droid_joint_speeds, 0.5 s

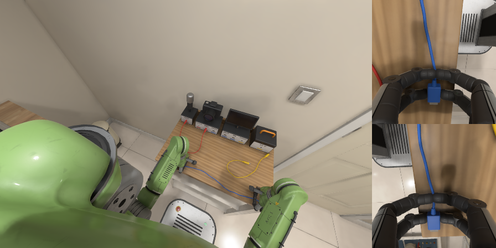R joints 17 -35 40 103 128 137 112, 324 -271 -4, 0 0 -100, 100 -2 0, 0, tips 18 -6 129, 18 5 130, -18 15 129, -18 -17 130. L joints -6 -39 45 100 131 134 136, 330 167 -3, 0 -2 -100, -100 1 0, 0, tips 18 7 130, 18 -3 130, -18 -16 129, -18 16 129. Torso joints 747. Base. Camera 98 31 746, 56 26 -79, 42 -91 0

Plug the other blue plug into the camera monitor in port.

[-0.17, 0.00, 0.34, -0.17, -0.27, 0.35, -0.39, 1.00, 0.000, 0.000, 0.000, 0.000, 0.000, 0.000, 0.000, 0.000, 0.000, 0.000, 0.000, 0.000, -0.07, -0.05, 0.29, -0.07, -0.23, 0.31, -0.31, 1.00, 0.000, 0.000, 0.000, 0.000, 0.000, 0.000, 0.000, 0.000, 0.000, 0.000, 0.000, 0.000, 0.000, 0.000, 0.000, 0.000]
